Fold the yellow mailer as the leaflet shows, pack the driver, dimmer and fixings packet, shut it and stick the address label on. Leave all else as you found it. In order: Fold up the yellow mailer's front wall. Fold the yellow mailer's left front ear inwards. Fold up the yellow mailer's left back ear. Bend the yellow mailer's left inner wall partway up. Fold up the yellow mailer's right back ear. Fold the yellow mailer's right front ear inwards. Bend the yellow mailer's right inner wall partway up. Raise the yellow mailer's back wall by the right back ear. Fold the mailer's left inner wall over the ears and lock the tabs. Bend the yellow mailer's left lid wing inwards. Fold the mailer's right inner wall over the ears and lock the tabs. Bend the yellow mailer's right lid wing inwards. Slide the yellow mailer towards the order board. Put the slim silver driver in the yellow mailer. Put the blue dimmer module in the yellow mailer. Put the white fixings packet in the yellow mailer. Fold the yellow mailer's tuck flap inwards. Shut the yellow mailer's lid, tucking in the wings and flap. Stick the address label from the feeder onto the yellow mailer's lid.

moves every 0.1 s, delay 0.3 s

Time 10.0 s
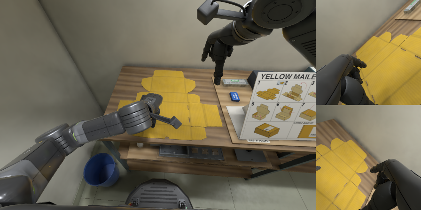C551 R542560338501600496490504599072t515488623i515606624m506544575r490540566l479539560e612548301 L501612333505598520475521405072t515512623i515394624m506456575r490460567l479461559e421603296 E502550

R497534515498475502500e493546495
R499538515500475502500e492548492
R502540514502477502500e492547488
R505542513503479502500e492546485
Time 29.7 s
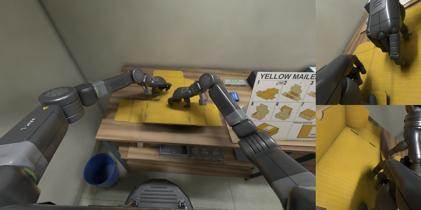C551 R530643366496600503402496522039t514509612i515584616m506544575r490540566l479539560e585606293 L508640387518598510413521455030t516484607i516422607m506456574r490460566l478461560e430578316 E502550

hold
L489482501
Ri499513502 L478465500
Rt502497501 L469460496500498500500
L466471489499495501500e460473493
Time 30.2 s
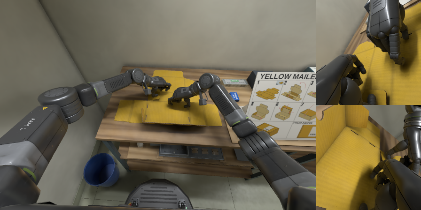C551 R530643366496600503402496521039t514509612i515584616m506544575r490540566l479539560e585606293 L507640386518598509413521455030t516484607i516422607m506456574r490460566l478461560e430578315 E502550

L461483482498492502500
L458493477497489503500
L456501473497487503500
Rt502496501 L455503473497487503500
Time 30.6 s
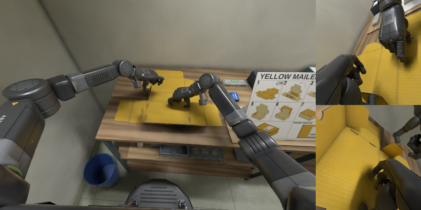C551 R530643366496600502402496522039t514509612i515584616m506544575r490540566l479539560e586606293 L495626383517598510415520451030t516485607i516422607m506456574r490460566l478461560e416569314 E502550

L455506475497488503500
L455509479497490503500e469492475
L455517486497493502500e474498476
L455524493498496501500e480503479
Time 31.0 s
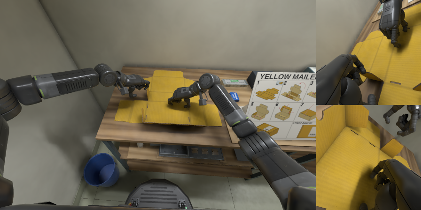C551 R530643366496600503402496522039t514509612i515584616m506544575r490540566l479539560e586606293 L477625372511599510424515437030t516485607i516422607m506456574r490460566l478461560e398561305 E502550

Rt502496501i499514502 L455530498
L458529501
Rt502496501 L473519502
L490507502
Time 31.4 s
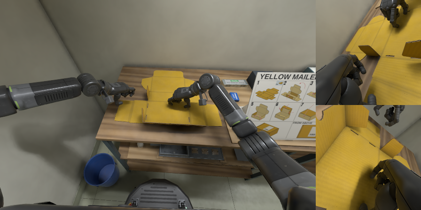C551 R530643366496600503402496522040t514509612i515584616m506544575r490540566l479539560e586606294 L458633366508599508430511430030t516485607i516422607m506456574r490460566l478461560e387560295 E502550

Rt502496501 L500501502
hold
Rt502495501 L501501502
L501504502
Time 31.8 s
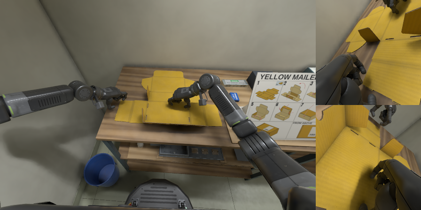C551 R530643366497600503402496522040t514509612i515584616m506544575r490540566l479539560e586606294 L449639365508599508430511430030t516485607i516422607m506456574r490460566l478461560e384563290 E502550

L501510502
L501515502
Rt501495501 L501516502
Rt501495501 L503512502
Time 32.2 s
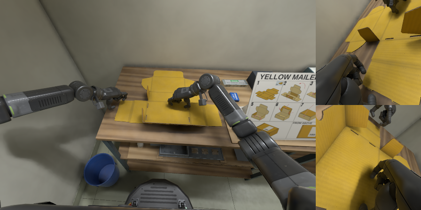C551 R530643366497600503402496522040t514509612i515584616m506544575r490540566l479539560e586606294 L449640365508599508430511430030t516485607i516422607m506456574r490460566l478461560e384563290 E502550

Rt501494501 L506507501
L508502501
L509502501
L508501501t501500500
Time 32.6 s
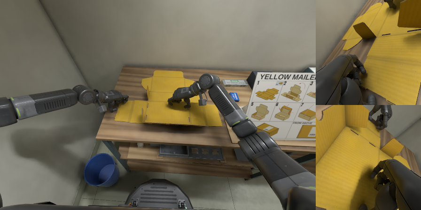C551 R530643366497600503402496522041t514508612i515584616m506544575r490540566l479539560e586606294 L450645365508599508430511430030t516485607i516422607m506456574r490460566l478461560e386566291 E502550

Rt502494500 L507500501t502499500
Rt501494500i500515502 L506498502t504498500
L506493502
Ri500515503 L507488502t506498499e499492501
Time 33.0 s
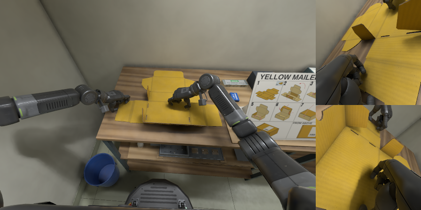C551 R530643366497600503403496522042t514507612i515583616m506544575r490540566l479539560e586606294 L452645365507599508430511430032t513486607i516422607m506456574r490460566l478461560e387566293 E502550

Rt501495501 L509482501502499498500t506497498
Ri500516503 L512480501503499497500
Rt501495501 L515479501503500496500t507496497
L518479501503500495500t508496498
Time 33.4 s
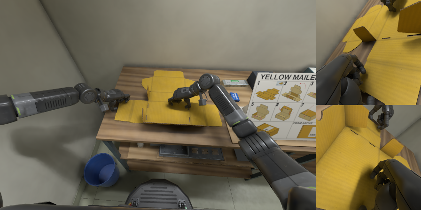C551 R530643366497600502403496522043t515505612i515583616m506544575r490540566l479539560e586606293 L453642365507599508430511430032t513486608i516422607m506456574r490460566l478461560e386564292 E502550

L522480501503500495500
Ri500517502 L525484501503500495500t508496498
R502521497 L527488501503500495500t508497498
Rt500495500 L527494501503500496500
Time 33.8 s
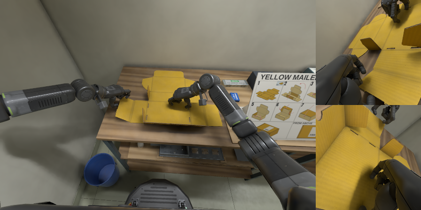C551 R531643366497600503403496522044t515505612i515583616m506544575r490540566l479539560e587606294 L455634365511599512430517430031t513485607i516422607m506456574r490460566l478461560e385562291 E502550

L525500501
L521503501t502502500
Rt500495500 L517504501500499500500t501504501
Rt500497500 L512495501499499502500t500505501
